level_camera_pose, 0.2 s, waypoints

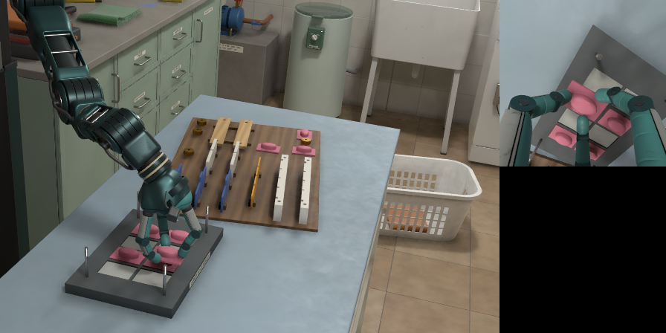R -98 724 1118, 9 100 -3, -97 9 24, 39, tips 0 -27 151, 25 14 152, -25 14 152. Base. Camera 800, 3 44 90, 100 -8 0
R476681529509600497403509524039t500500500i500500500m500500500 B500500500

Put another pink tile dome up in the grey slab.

R469687526509600497404509527025t500503499i494496497m506496498
